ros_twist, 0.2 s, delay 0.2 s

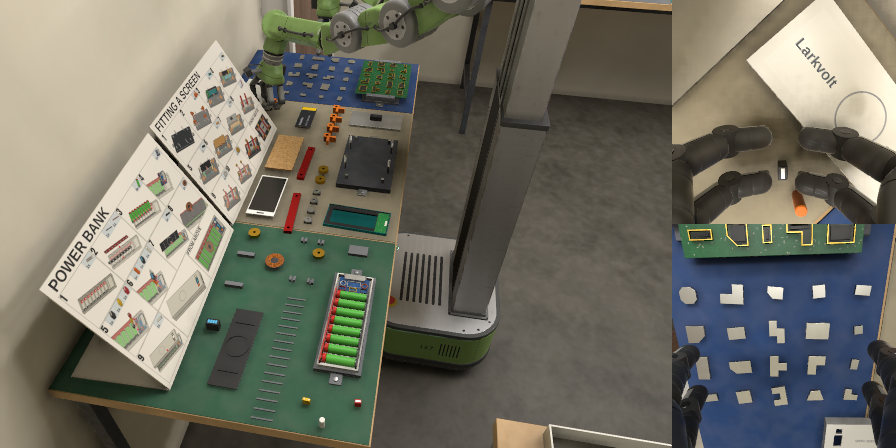R 447 -335 138, 0 0 -100, 0 100 0, 126, tips 18 -74 147, 18 74 147, -18 74 147, -18 -74 147. L 603 -103 20, 21 11 -97, 71 -70 8, 17, tips 19 17 130, 18 -16 131, -18 -16 130, -18 16 130. Base. Camera 146 1271 899, 12 -71 -69, -98 -18 1

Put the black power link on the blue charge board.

right_twist: {linear: {x: 0.000, y: 0.000, z: 0.000}, angular: {x: 0.00, y: 0.00, z: 0.00}}
right_gripper: {position: 0.126}
right_thumb: {thumb_x: 0.000, thumb_y: 0.000, thumb_z: 0.000}
right_index: {index_x: 0.000, index_y: 0.000, index_z: 0.000}
right_middle: {middle_x: 0.000, middle_y: 0.000, middle_z: 0.000}
right_ring: {ring_x: 0.000, ring_y: 0.000, ring_z: 0.000}
left_twist: {linear: {x: 0.000, y: 0.000, z: 0.000}, angular: {x: 0.00, y: 0.00, z: 0.00}}
left_gripper: {position: 0.017}
left_thumb: {thumb_x: 0.000, thumb_y: 0.000, thumb_z: 0.000}
left_index: {index_x: 0.000, index_y: 0.000, index_z: 0.000}
left_middle: {middle_x: 0.000, middle_y: 0.000, middle_z: 0.000}
left_ring: {ring_x: 0.000, ring_y: 0.000, ring_z: 0.000}
cmd_vel: {linear: {x: 0.000, y: 0.000}, angular: {z: 0.00}}
